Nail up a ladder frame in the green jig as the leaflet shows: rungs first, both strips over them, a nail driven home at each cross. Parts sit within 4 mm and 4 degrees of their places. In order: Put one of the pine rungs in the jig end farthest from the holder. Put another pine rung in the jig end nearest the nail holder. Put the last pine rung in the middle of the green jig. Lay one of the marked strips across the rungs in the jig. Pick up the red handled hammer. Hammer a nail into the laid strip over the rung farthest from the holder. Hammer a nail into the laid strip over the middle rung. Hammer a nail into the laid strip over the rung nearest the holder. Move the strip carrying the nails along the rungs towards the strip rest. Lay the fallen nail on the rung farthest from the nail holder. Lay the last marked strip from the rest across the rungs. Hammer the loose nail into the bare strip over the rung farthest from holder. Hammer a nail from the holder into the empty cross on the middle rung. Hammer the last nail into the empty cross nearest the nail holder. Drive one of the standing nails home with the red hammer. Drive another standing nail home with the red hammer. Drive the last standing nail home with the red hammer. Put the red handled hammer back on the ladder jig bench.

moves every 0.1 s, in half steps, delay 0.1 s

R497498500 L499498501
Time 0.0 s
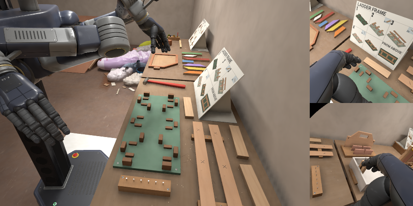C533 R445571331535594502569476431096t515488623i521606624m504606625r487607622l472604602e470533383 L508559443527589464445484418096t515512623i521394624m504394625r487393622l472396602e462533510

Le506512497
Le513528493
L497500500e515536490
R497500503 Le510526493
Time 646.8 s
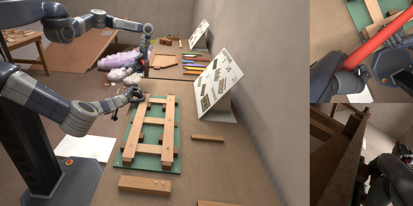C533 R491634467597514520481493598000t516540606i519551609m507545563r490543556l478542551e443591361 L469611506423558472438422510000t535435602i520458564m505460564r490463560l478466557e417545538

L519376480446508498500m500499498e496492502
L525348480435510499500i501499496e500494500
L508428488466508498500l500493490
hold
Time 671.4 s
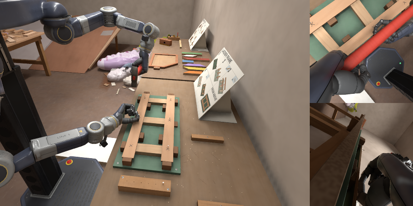C533 R486632422594515529472492596000t518540607i519551608m507543568r490542560l479540555e387617333 L470598463418556486443425534000t535435602i521458564m506460564r490463560l478466557e436540527

hold
hold
R497514503i501498498l500500501
R497516503m500500501
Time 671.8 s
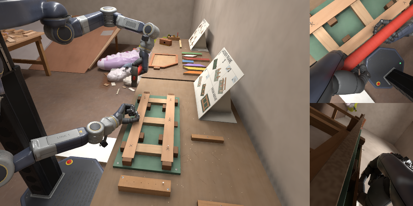C533 R486632422594515529472492596000t518540607i519551608m507543568r490541561l479540555e387617333 L470598463418556486443425534000t535435602i521458564m506460564r490463560l478466557e436540527

Ri500499499 Lm499499498l499493491
R496518502m500500501r500500501 Li501499496
Rl500499501
R497518503t500501499m500500501 Lr499493492
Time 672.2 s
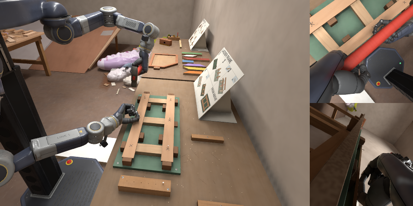C533 R486632422595515529472492596000t518540607i519551608m507543569r490541562l479540556e387617333 L470598463418556486443425534000t535435602i521458564m505460564r490463560l478466557e436540527

Li500499496
hold
R497516503
R496514502r500500501
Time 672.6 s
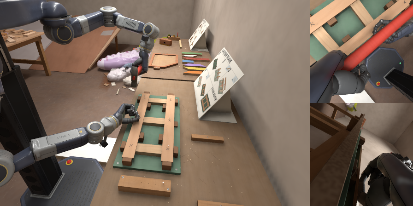C533 R486632422595515529472492596000t518540606i519551608m507543570r490541562l478539557e387617333 L470598463418556486443425534000t535435602i521458564m505460564r490463560l478466557e436540527

Rm500500501 Li499499496m500499498l500493490
hold
R497512503
hold
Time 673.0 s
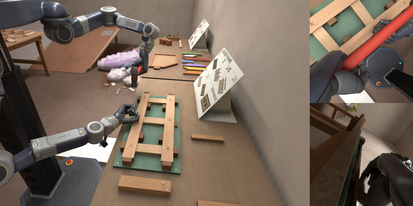C533 R486632422594515529472492596000t518540606i519551608m507543571r490541563l478539557e387617333 L470598463418556486443425534000t535435602i520458564m505460564r490463560l478466557e436540527

Lm501499498
hold
hold
R496510502
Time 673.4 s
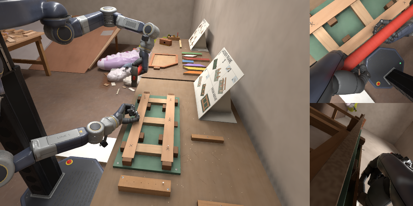C533 R486632422594515529472492596000t518540606i519551608m507543571r490541563l478539557e387617333 L470598463418556486443425534000t535435602i520458564m506460564r490463560l478466557e436540527

R496506502
R497504503 Li500499497m499498498
R496502504
hold
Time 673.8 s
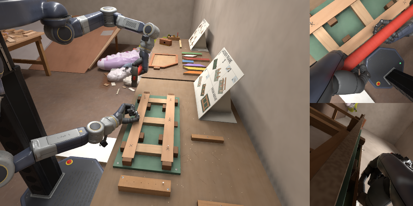C533 R486631422594516529472492596000t518540606i519551608m507543571r490541563l478539557e387617332 L470598463418556486443425534000t535435602i520458564m506460564r490463560l478466557e436540527

hold
Lm500499498
R497502500
hold
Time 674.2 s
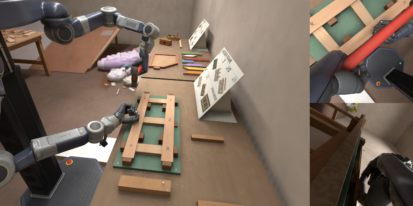C533 R486632423594516529472492596000t518540606i519551608m507543571r490541563l478539557e387617332 L470598463418556486443425534000t535435602i520458564m505460564r490463560l478466557e436540527

Li501499496
hold
Ll500493491
hold
Li500499496
hold
R499502499 Li499499496
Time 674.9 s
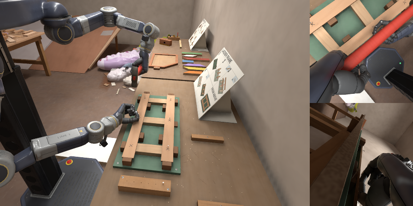C533 R486632423594516529472492596000t517540606i519551608m507543571r490541563l478539557e387617333 L470598463418556486443425534000t535435602i521458564m505460564r490463560l478466557e436540527

hold
R499502499
R497502497
R497502497 Lm501499498
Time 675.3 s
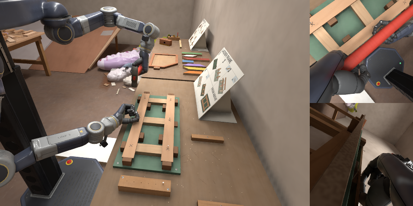C533 R486633423594516529472492596000t518540606i519551608m507543571r490541563l478539557e387617333 L470598463418556486443425534000t535435602i520458564m505460564r490463560l478466557e436540527

R499502499 Li500500496
R499502499
R499502499 Lm500499498
hold
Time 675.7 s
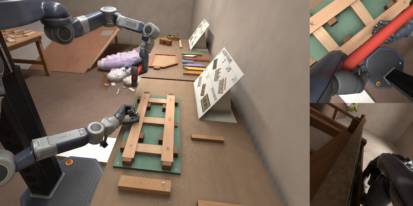C533 R486633422594516529472492596000t518540606i519551608m507543571r490541563l478539557e386618334 L470598463418556486443425534000t535435602i521458564m506460564r490463560l478466557e436540527

Ll499493491
hold
Lm499499498
Li500499496
hold
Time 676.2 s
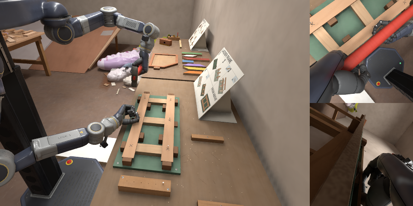C533 R486633422594516529472492596000t517540606i519551608m507543571r490541563l478539557e386618334 L470598463418556486443425534000t535435602i521458564m505460564r490463560l478466557e436540527

Rt500502499i500497499
Rt501503498i501496498m500501499r500500499l501501499
Rm500501498r500500497l500501498 Lm500499498
Rm500500497
Rm500500497l500500498 Ll500493490
Rr499501498
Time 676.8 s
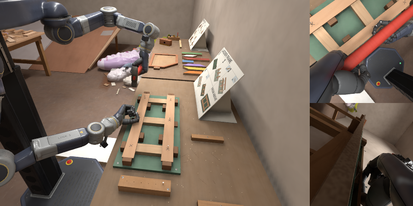C533 R486633422594516529472492596000t518540606i520551608m507544569r490541561l478540555e386618334 L470598463418556486443425534000t535435602i521458564m505460564r490463560l478466557e436540527

hold
hold
L510498498
R497500500 L520498497
L520498497
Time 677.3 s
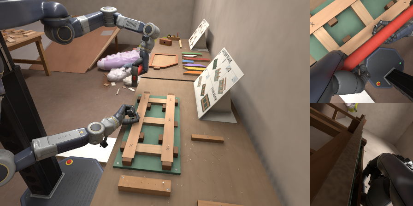C533 R486633422594516529472492596000t518540606i520551608m507544567r490542559l478540554e386618334 L471598463418556486443425534000t535435602i521458564m505460564r490463560l478466557e436540527

L516498498m501499498
hold
hold
hold
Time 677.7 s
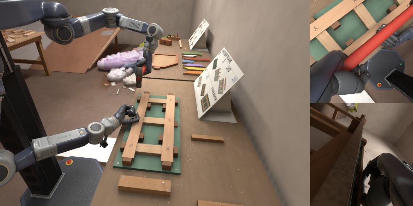C533 R486633422594516529472492596000t518540606i520551608m507544567r490542559l478540554e386618334 L475598463418556486443425534000t535435602i521458564m506460564r490463560l478466557e439541525

L504500498493502499500
L507502498493504499500m500499498
Lm499499498
L500498497
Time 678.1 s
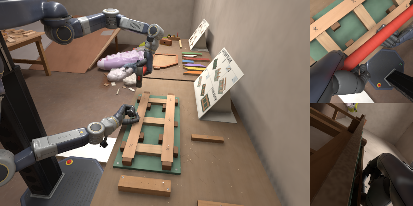C533 R486633423594516529472492596000t518540606i520551608m507544567r490542559l478540554e386618334 L476598463418556487444426536000t535435602i521458564m506460564r490463560l478466557e439542524

hold
hold
hold
L468620516537482491500e496504504
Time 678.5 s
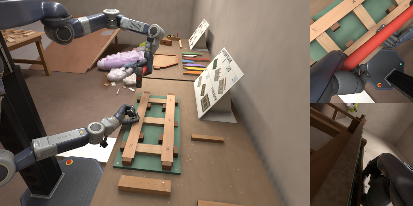C533 R486633423594516529472492596000t518540606i520551608m507544567r490542559l478540554e386618334 L476599463418556487444426536000t535435602i521458564m505460564r490463560l478466557e440542524

L440728531575468483500e507512496
L471586513527488492500i500498497m500498498r499493493e500504500
L536354477451518505500l500493491e489490509
L549310475437524509500e493486504
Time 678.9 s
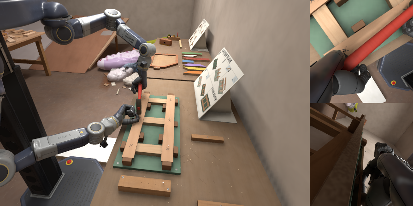C533 R486633423594516529472492596000t518540606i520551608m507544567r490542559l478540554e386618334 L471618466421561492438422513000t535435602i521458564m505459564r490463560l478466557e440543524

L521400487462516502500i500499497
L501474496
hold
hold
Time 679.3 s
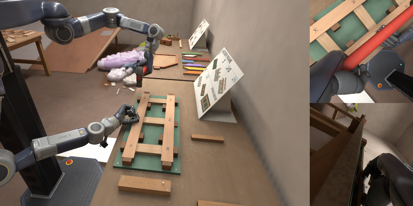C533 R486633423594516529472492596000t518540606i520551608m507544567r490542559l478540554e386618334 L476598463418556487443426536000t535435602i521458564m505459564r490463560l478466557e439541524

L466622518539482493500e494510506
L437730534575468486500m501499498e508518494
Re499502501 L469590515528488494500e504508498
L539356476452518507500e490488507
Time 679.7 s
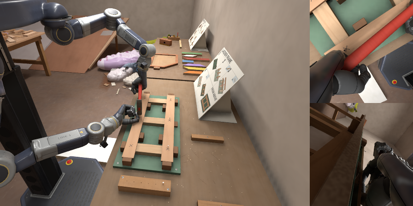C533 R486633423594516529472492596000t518539606i520551608m507544567r490542559l478540554e387618333 L469626467422562495438422504000t535435602i521458563m506460564r490463560l478466558e441543523

L550312473438524507500m500499498e494484503
Rt501503499i500498498 L522402485465514502500
Rr500500501 L501476496487504502500r499493492
Ri501497498 L499496499
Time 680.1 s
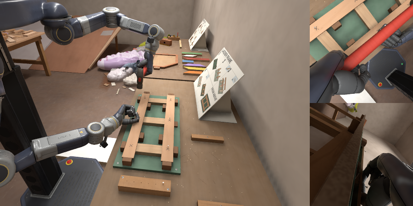C533 R486633422594516529472492596000t517540606i519551608m507544567r490542559l478540554e386618334 L476599463418556487444425534000t535435602i521458564m506459564r490463560l478466558e440540524

Ri501497498
Ll499494490
Rt501503499i500496498 L497500500499500499500m499499498
Rr500500499 L475586512527488492500
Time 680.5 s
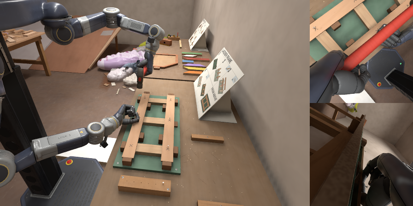C533 R486633423594516529472492596000t518540606i520551608m507544567r490541560l478540554e387618334 L476599463418555487444425535000t535435602i521458564m506459564r490463560l478466557e440540524

Ri500497498 L441706530568472484500e503516500
Rm500500501 L455640521544482489500l500493490e506510497
Rt501502499r500500501l501500501 L518418487470512502500e489492509
L552308472435526510500e493486504
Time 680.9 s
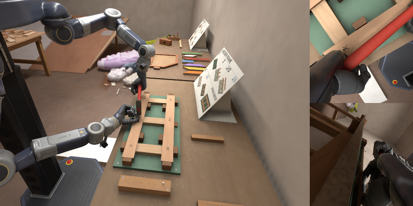C533 R486633423594516529472492596000t518540606i519551608m507544567r490541559l478540554e386618334 L470622467421561494439422508000t535435602i521458564m505459564r490463560l478466557e441543523

L532366478452520504500m500500498e501496499
L505458491r500493492e500502500
L499494499494500500500m501500498
hold
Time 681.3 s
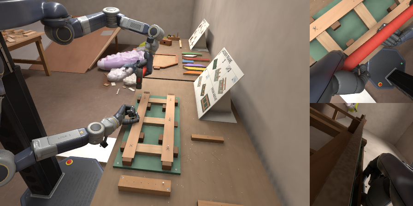C533 R486633423594516529472492596000t518540606i519551608m507544567r490541560l479540555e386618334 L476599463418556488444425535000t535435602i521458564m505460564r490463560l478466557e440540524

Li500499496
Lm500499498
L480564506518490495500r499493492
L450684524558474486500e501518501
L450672524552478486500e507512496
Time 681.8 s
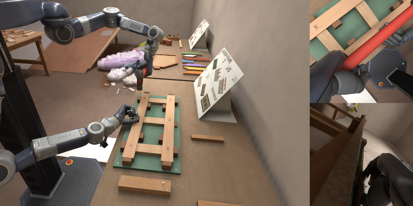C533 R486633423594516529472492596000t518540606i519551608m507544567r490541560l479540555e386618334 L475605464419557489442423528000t535435602i521458564m506460564r490463560l478466557e439541524

L504464493484506499500e492494506
L550306471437524509500e490486507
Rt501503499 L540342475446520504500l500493491e499494501
Rr500500499 L510444490476510502500e500502500
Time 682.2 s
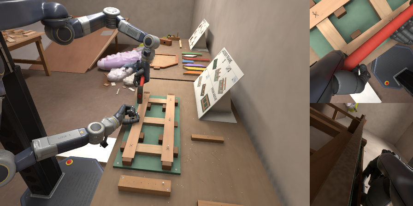C533 R486633423594516529472492596000t518540606i519551608m507544567r490541560l479540555e386618334 L475606464419558488442423527000t535435602i521458564m506460564r490463560l478466557e439540524

Li501499496e500506500
Lm499498498
Rr500500501
hold
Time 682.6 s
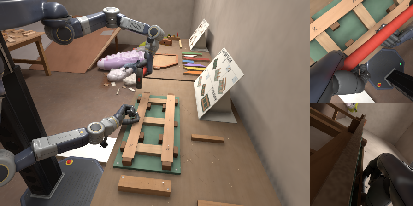C533 R486633423594516529472492596000t518540606i519551608m507544567r490541560l479540554e386618334 L476599463418555487444425536000t535435602i521458564m505460564r490463560l478466557e440540524

hold
L469614518537482491500i500499496e493508507
L440724534573468481500e506516497
L466600515531488491500i499499497m500499498e503510500
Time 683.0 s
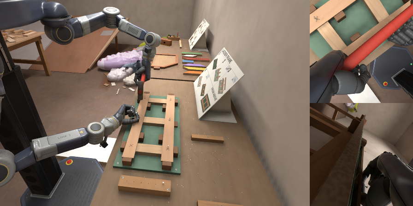C533 R486633422594516529472492596000t518540606i519551608m507544567r490541561l479540555e386618334 L472617466421561492439422514000t535435602i521458563m505460564r490463560l478466557e439540524

L532366475453518505500e488492510
L549304469435526510500m501499498e493488504
L522388483459516502500l499493491e496494502
L503470494r499493493e499502501
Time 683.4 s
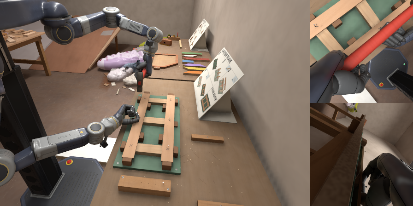C533 R486633422594516529472492596000t518540606i519551608m507544567r490541561l479540555e386618334 L476600463418556487443425534000t535435602i520458563m505460564r490463560l478466557e440540524

hold
Rr500500499 Li500499497
hold
Ri501496498
Rt500503499 L496504499499500499500
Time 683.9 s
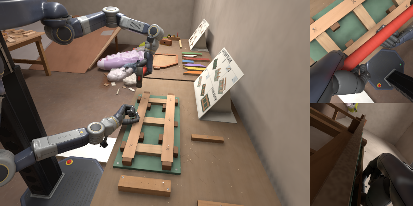C533 R486633423594516529472492596000t518540606i519551608m507544567r490541560l479540555e386618334 L476599463418556486443426536000t535435602i520458564m506459564r490463560l478466557e439540524

L473596513531486494500l500493490
Rm500500499l500500499 L444712532570470487500m500499498e513520493
Rr500500499 L465620519538486492500r499493492e510506493
L525394482463516504500e493488504
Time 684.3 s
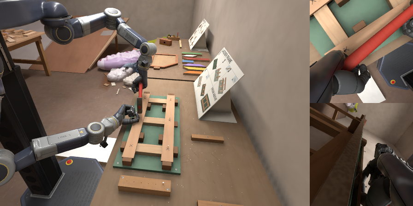C533 R486633423594516529472492596000t518540607i520551608m507544567r490541560l479540554e386618334 L469626467421562495438421505000t535435602i520458563m506460564r490463560l478466557e441542523

L550304471435526510500e493488504
L529374481455516504500e500496500
L504464496483506500500
L497494500i501499497
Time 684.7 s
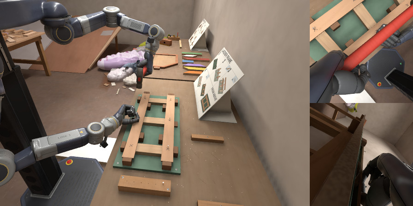C533 R486633423594516529472492596000t517540607i520551608m507544567r490541559l479540554e386618334 L476599463418555487444425535000t535435602i520458564m506460564r490463560l478466557e440539523

hold
hold
L469622518539482491500i500499497e494508506
Rt501502499 L440730534575466483500l499493491e510524496
Rm499500501r500500501l500500501e501500499 L471588513524488492500e501512501
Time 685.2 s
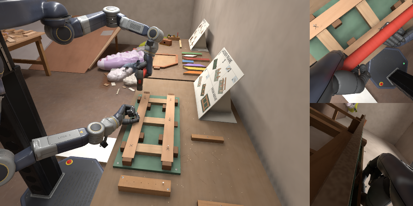C533 R486633422594516529472492596000t517540607i520551608m507544567r490541559l479540554e386618334 L474609464420559490441423523000t535435602i521458563m506460564r490463560l478466557e440540523

L539354474448520505500e485486510
Ri500498498m500500501 L550310471437524509500m499499498e494488503
L521398484462514502500e499498501
L501474496i499499497e499502501
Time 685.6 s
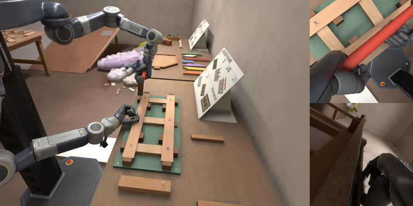C533 R486633423594516529472492596000t518540607i520550608m506544567r490541560l478540555e386618334 L476602463418556487443424532000t535435602i521458564m505460564r490463560l478466558e440539523

Ll500493490e499504501
hold
Lm500500498
L499498499
L480576512522490494500m501499497
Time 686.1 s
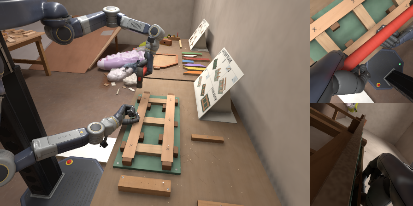C533 R486633423594516529472492596000t518540606i519551607m507544568r490541560l478540555e386618334 L476599463417555486444425536000t535435602i520458564m505460564r490463560l478466557e440539523

L448696531563474486500e503516500
L454658525548480488500i500499497e508512494
Rt501503499i501497498 L510444490477508501500m500499498e490494507
Rm500500499r500500499 L549308469437526509500e490488507
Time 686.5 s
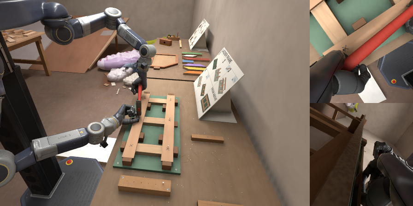C533 R486633423594516529472492596000t518540606i519551607m507544568r490541560l478540555e386618334 L470626467422562494438422506000t535435602i520458564m506460564r490463560l478466557e441542523

Rl501501499 L535354475449520504500i500499496l499493490e500494500
Rt500502499 L507452493
Li501499496
Rm500500501r500500501l500499501
